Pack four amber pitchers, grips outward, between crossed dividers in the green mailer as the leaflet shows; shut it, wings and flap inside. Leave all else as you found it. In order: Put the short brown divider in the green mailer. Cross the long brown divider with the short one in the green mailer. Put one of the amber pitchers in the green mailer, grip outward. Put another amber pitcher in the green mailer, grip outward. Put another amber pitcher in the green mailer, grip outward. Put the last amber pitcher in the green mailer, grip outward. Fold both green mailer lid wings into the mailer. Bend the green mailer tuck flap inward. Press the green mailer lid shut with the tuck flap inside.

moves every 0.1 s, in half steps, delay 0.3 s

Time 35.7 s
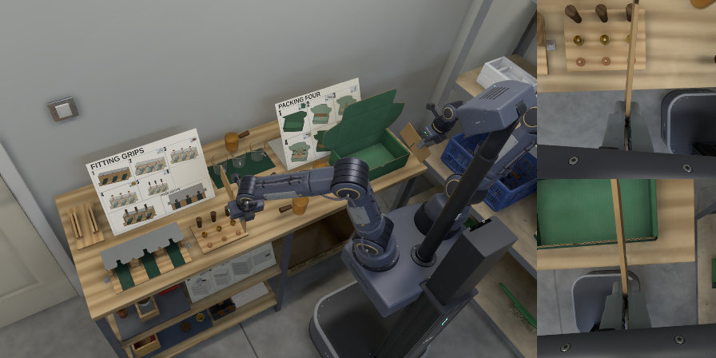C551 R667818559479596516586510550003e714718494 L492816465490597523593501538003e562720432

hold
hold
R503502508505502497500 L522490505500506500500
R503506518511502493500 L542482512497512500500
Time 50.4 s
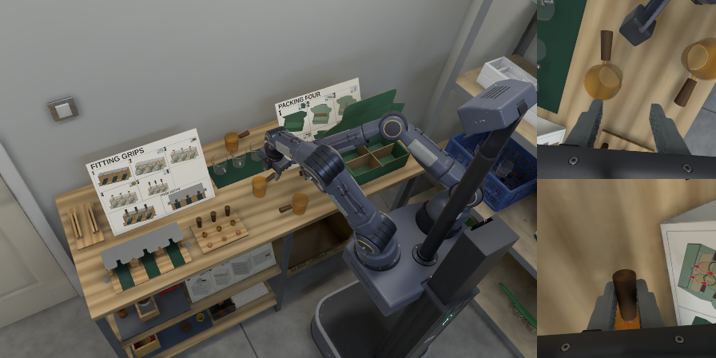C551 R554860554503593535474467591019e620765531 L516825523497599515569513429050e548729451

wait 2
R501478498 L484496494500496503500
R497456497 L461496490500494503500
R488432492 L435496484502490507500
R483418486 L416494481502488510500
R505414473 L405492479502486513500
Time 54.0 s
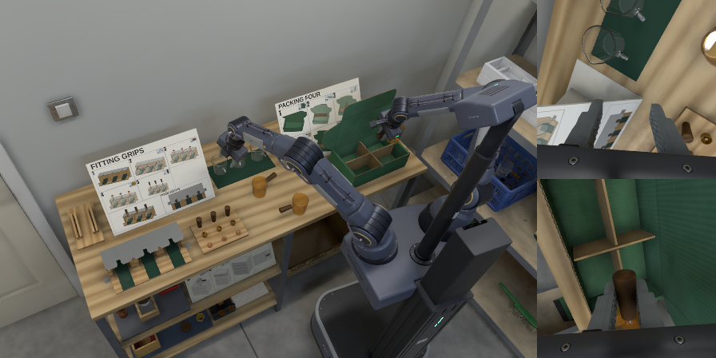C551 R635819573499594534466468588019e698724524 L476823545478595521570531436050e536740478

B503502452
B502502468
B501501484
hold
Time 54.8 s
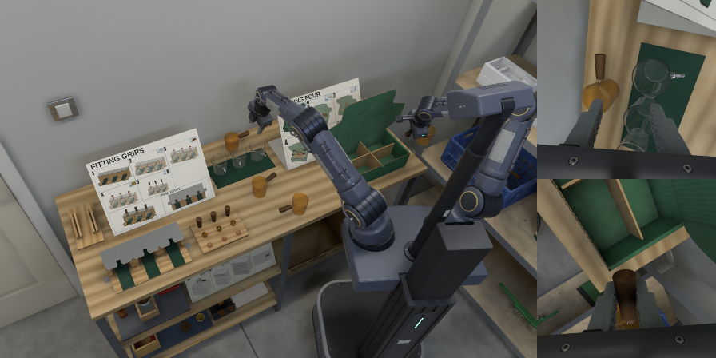C551 R660819575507594534487468594019e709724514 L499823583483595526554531422050e542740501

R459510498500494500500 L485528535501496503500
R429516499500492500500 L476546557501494503500
R411520497500490500500 L470554568501494503500
R401522496500488500500 L473550561501494503500
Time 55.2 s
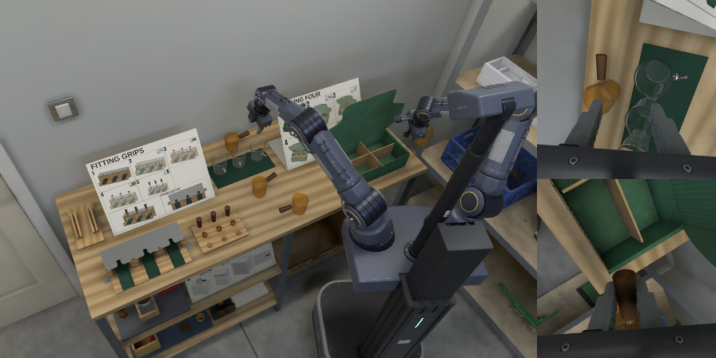C551 R656820575507594534485468593019e707725516 L498826587482595526555531422050e541743505

R404522498502488501500 L480536544503494503500
R425516498501490503500 L491514522
R451510497501492503500
R474504496
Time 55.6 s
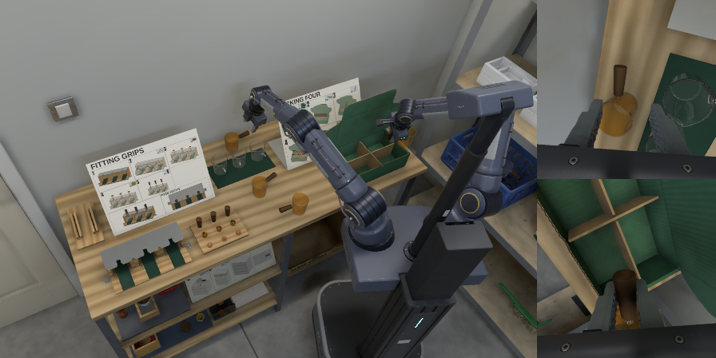C551 R636825575504594534478468592019e694729525 L492836599480595526558533425050e539757517

hold
hold
hold
hold
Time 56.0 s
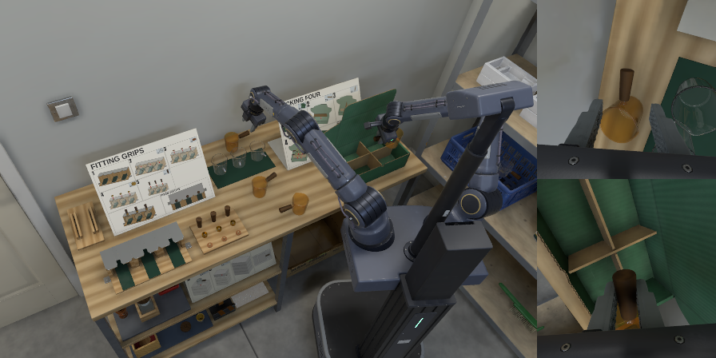C551 R629827575502594534475467591019e689731527 L492836600479594526558533426050e539758518

L499518504
L493542510500502500500
L488566517
L485572521
L486570519
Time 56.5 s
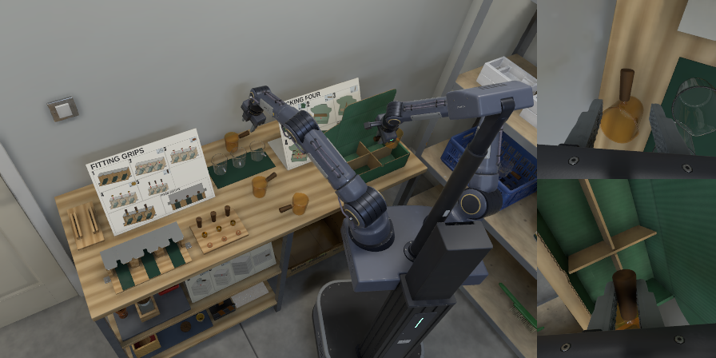C551 R629827575502594534475467591019e690731527 L491839601479594526558533426050e538762519

L487560515
L492544512
L496530507
L499516504
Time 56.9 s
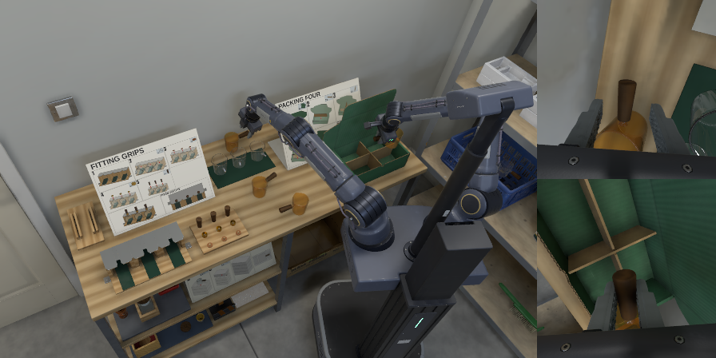C551 R629827575502594534475467591019e690731527 L488854605480594526557533425050e537775525

hold
hold
L503496497500500500460
L503496497500500500460
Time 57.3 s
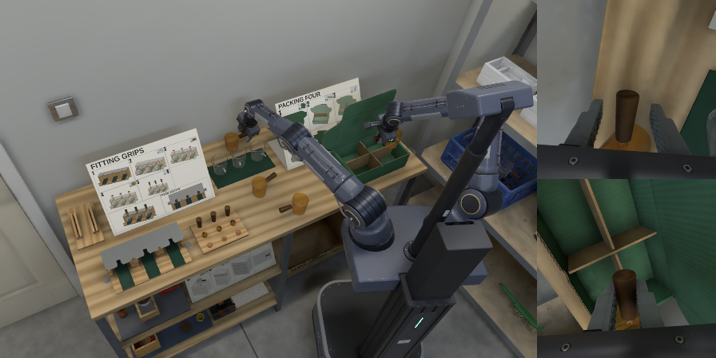C551 R629827575502594534475467591019e690731527 L487860607480594526557533425050e537781527

L503496499500500500460
hold
hold
L503498497500500500464
hold
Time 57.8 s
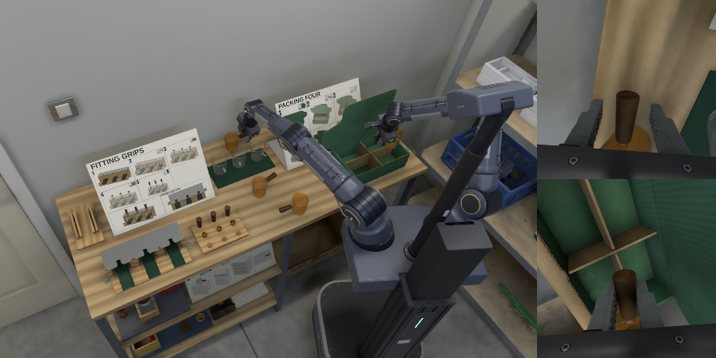C551 R629827575502594534475467591019e690731527 L487860607480594526557533425050e537780527

hold
hold
hold
hold
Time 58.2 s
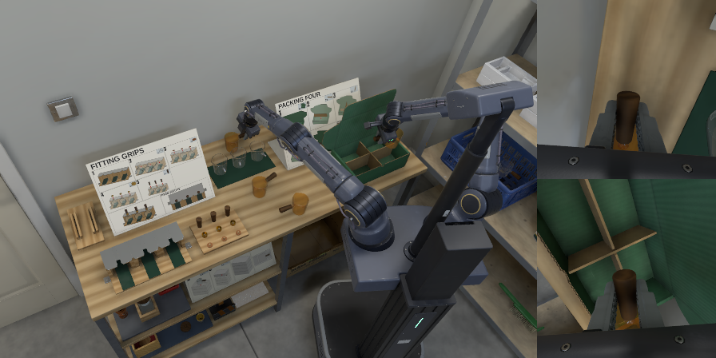C551 R629827575502594534475467591019e690731527 L487860607480594526557533425019e537781527

hold
R488490498 L504478499
R471480499500496500500 L508456502
R446476498501492498500 L515426511
R432482498501492498500 L522410515
R424508495500492500500 L520412504
R423532497499490502500 L515424484
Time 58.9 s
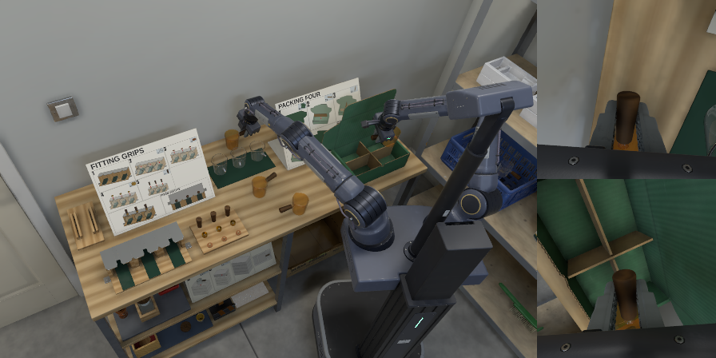C551 R623824575501594534472467590019e686732528 L488852608480594526557533425019e538777526

R425546498502490501500 L512430455
R430544497502490501500 L511434437
R445534495502492501500 L509446438
R463522497 L509460452
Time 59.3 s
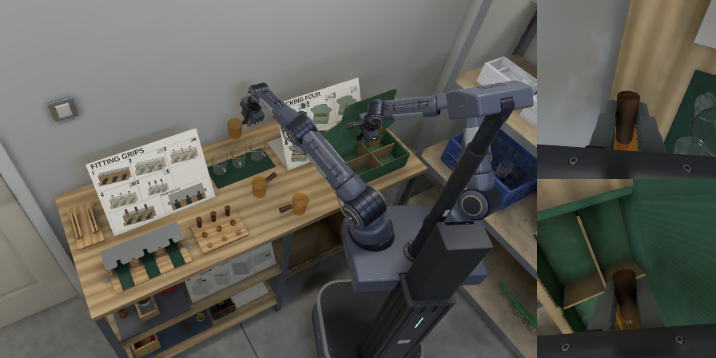C551 R608827575500594534467468589019e677736531 L491838607480594526557533425019e540769525

R482510498 L508478475
hold
hold
hold
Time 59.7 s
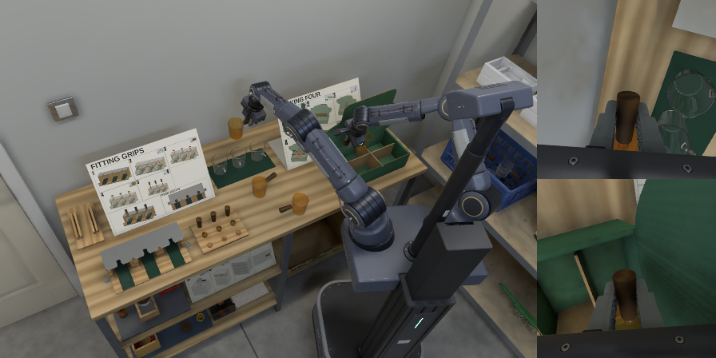C551 R598834575498594534463468587019e666743534 L492828596480594527557533425019e539753514

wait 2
R504516499500498500500e500514513
R504538499
R504554501
R501558503
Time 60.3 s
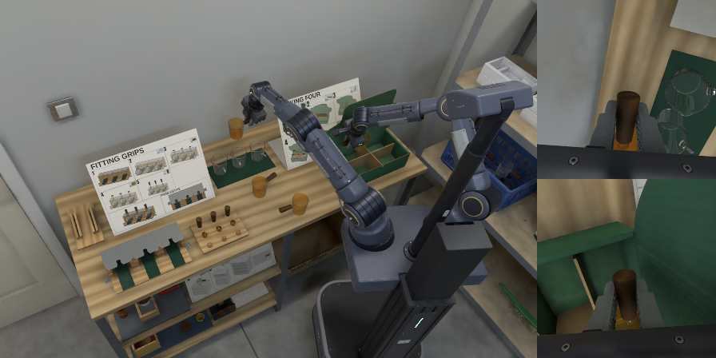C551 R597835575498594535463467587019e666744534 L492828596480594526557533425019e540752513

R499560502
R499558502
R499550502
R501542503
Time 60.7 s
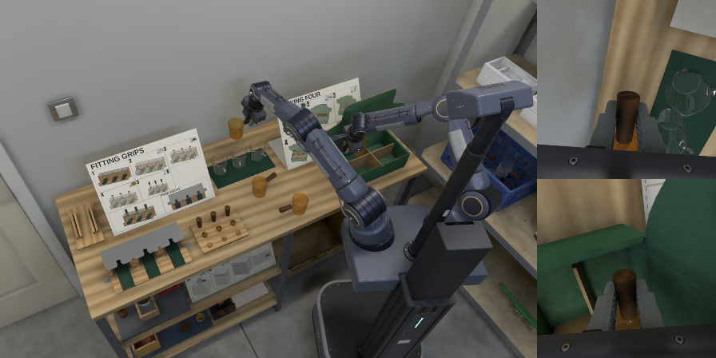C551 R598846576498594534463468587019e662750537 L492828596480594526557533425019e540752513

R502532501
R503522499499500502510
R503510497499500502507
hold
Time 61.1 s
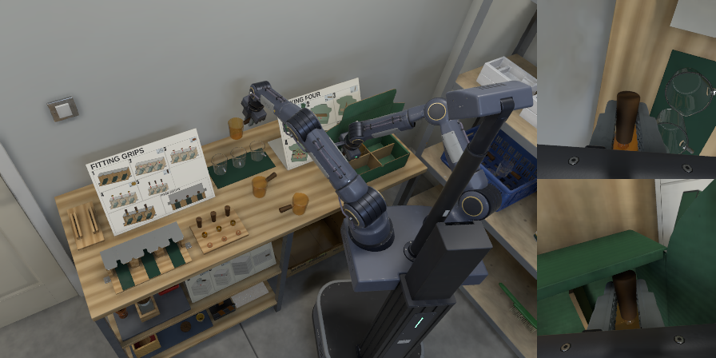C551 R597856576498594534463468587019e659754539 L492828596480594526557533425019e540752513

hold
hold
hold
hold
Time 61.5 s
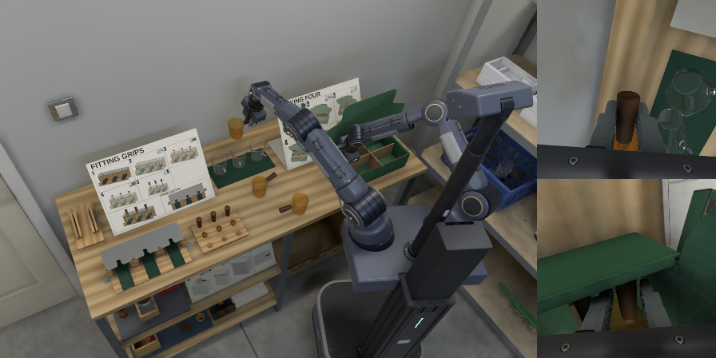C551 R597859576497594534463468587026e659755539 L492828596480594526557533425019e540752513

hold
R502482492 L514486481500502500500
R503462484 L528474465500504500500
R504436474 L546458445501506498500
R508422469500504500524 L564452434499506496500
R524416463498512506500 L577452428499506496500
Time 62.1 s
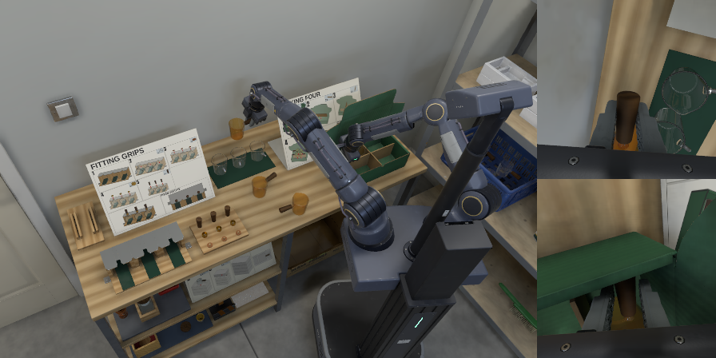C551 R597856575497594534463467587026e660753538 L494826593480594527556533424019e540748510

R542426461494522513500 L584456432499506497500
R551440464493530517500 L589460437499506497500
R554456467491534516500 L594464441499504497500
R554464469491534516500e560464481 L597470444499504497500
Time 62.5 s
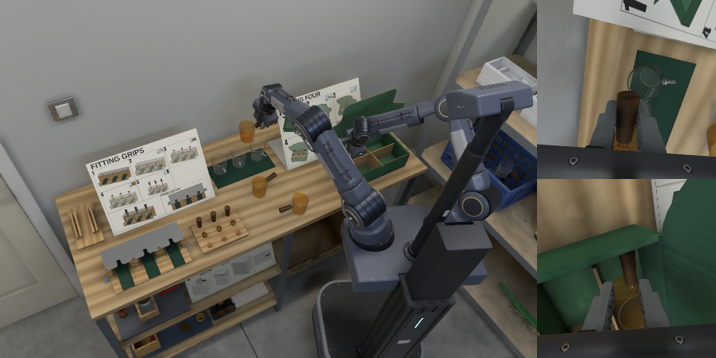C551 R602840568496594533472467590040e668741533 L509817579484595528554532422019e547733495

R555466471491534516500e562468482 L601474450498504499500
R557466472491536516500 L607480454498504499500
R555466471489534515500 L607484460
R554468469489534515500 L607488466498502499500
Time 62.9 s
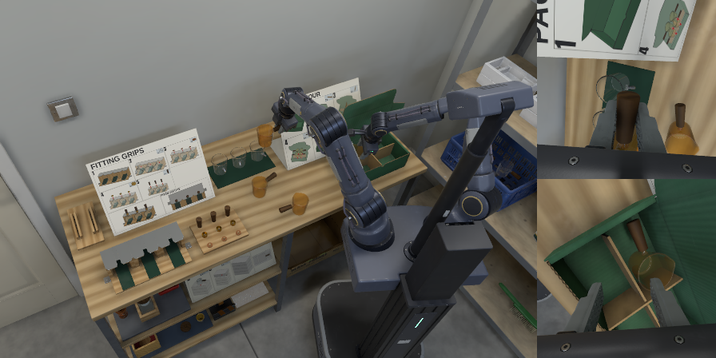C551 R612831562492595529499471596050e681732528 L528811568485595528552531420019e555723482

R556468469489534515500 L614492470
R555468471490534513500 L613496472500502500500
R555466471488534513500 L612500478
R556466469488534513500 L612504484
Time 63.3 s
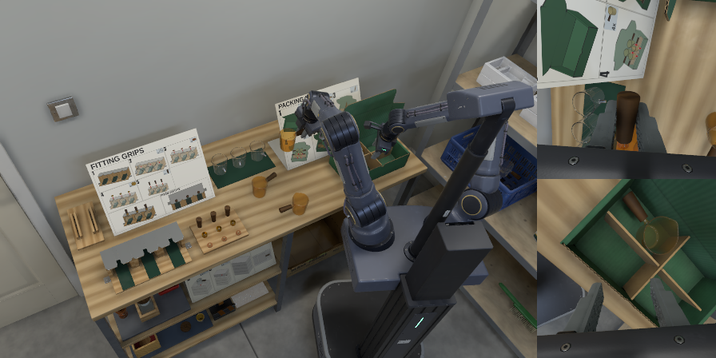C551 R622825556488596525522478595050e690727522 L548809561486595527551531420019e560720475

R556466469488534513500 L614506491
R553468470488534513500 L611510499
R555466471486536512500 L613514508499502502500
R554468473486534510500 L608518517
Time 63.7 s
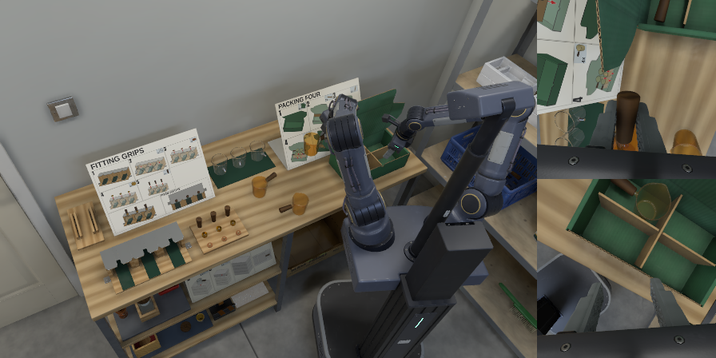C551 R633819550484597520547489588050e703722512 L571809557486595528550531419019e562718472

R553466470486534510500 L607520525
R553466470486534510500 L603524534e524520591
R554466469486534510500 L602526542502502501500
R553468470484532510500 L594528548
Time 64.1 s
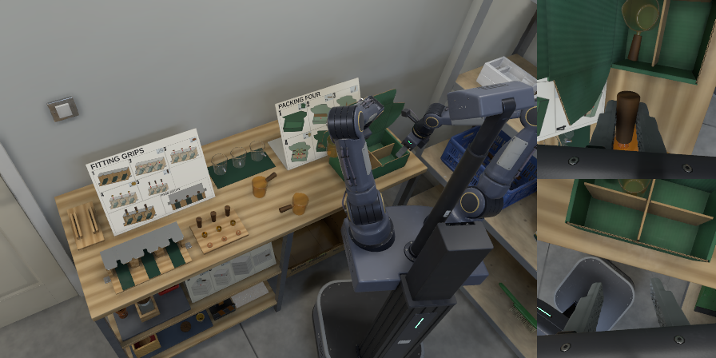C551 R646811544479597515570504571050e716718496 L596813561485595527549531419019e566720488

R551468472484532510500 L592530556
R541474477487526507500 L585534562
R526484483492518504500 L580534567502502501500
R514492490495510503500 L574536571
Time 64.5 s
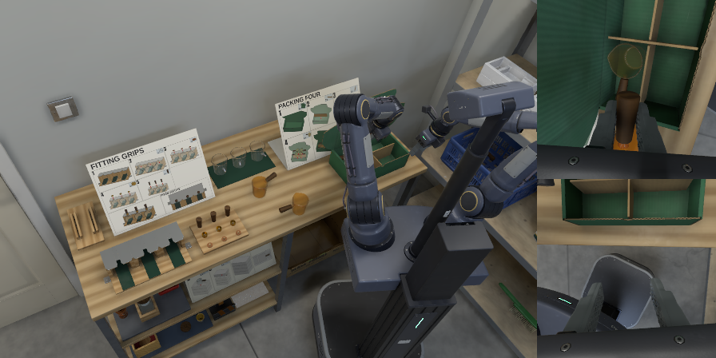C551 R657804538475596511584516551050e722718480 L617819571485595528549532419019e575726508

L569536574504502501500
L564536577
L560534575502502501500
L546528562
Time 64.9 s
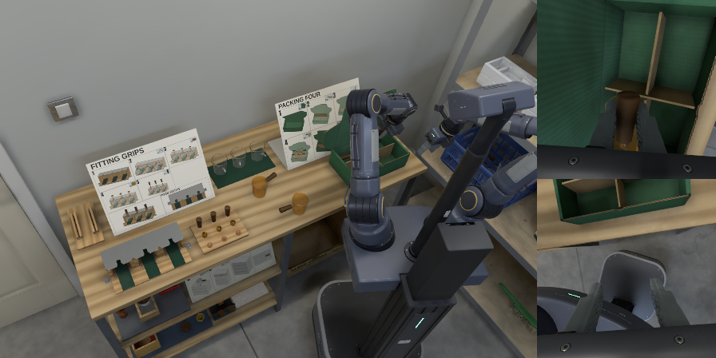C551 R661802536473596509588520543050e723718474 L631826584485595528548532418019e585733521

L528518544
L512506523
L502500507502500501500
hold
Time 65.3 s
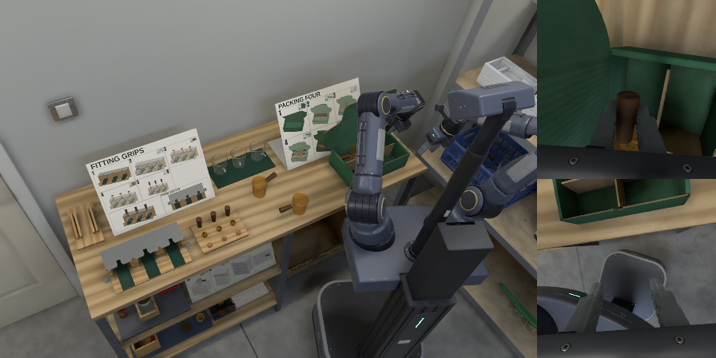C551 R661802536474596509588520543050e723718474 L643834598484594529547533418019e598745532

L498498499
L498498499
hold
hold
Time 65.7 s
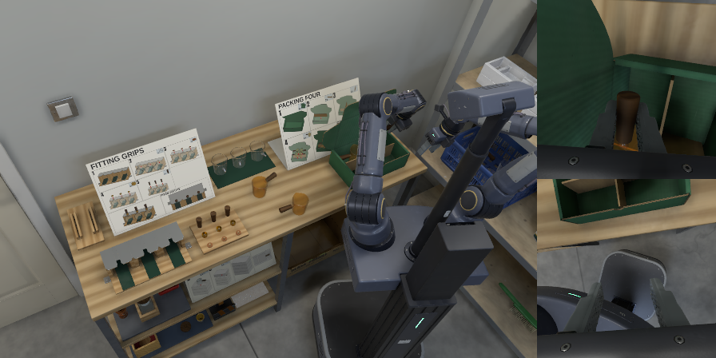C551 R661802536474596509588520543050e723718474 L644834600484594530547534419019e600747534

R497498497 L497498497
L495496496
hold
hold
hold
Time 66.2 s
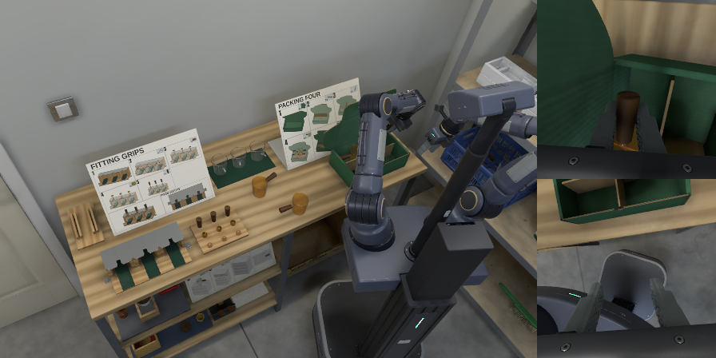C551 R661802536474596509588520543050e723718474 L644834600484594530547534418019e600747534

L500518500
L501540503
L499556504e504532522
L497558503
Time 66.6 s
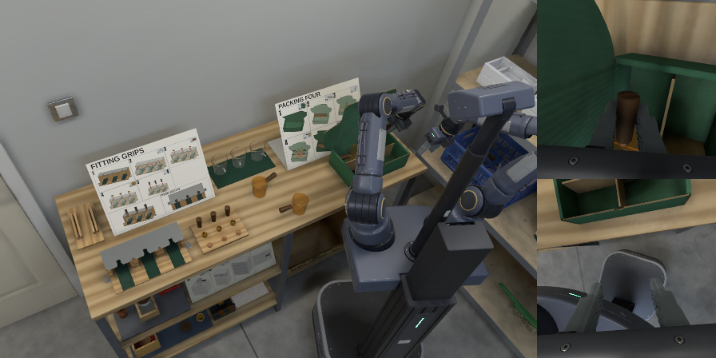C551 R661802536474596509588520543050e723718474 L644835600484594530547534418019e600748534

L496562501
L496560501
L497552501
L497542501
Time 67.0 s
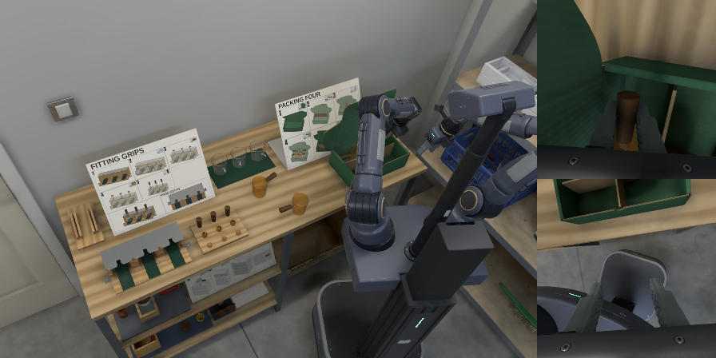C551 R661802536474596509588520543050e723718474 L643848601484594530547534418019e601754538

L498530499
L498524499500500500510
L499512497500500500507
hold
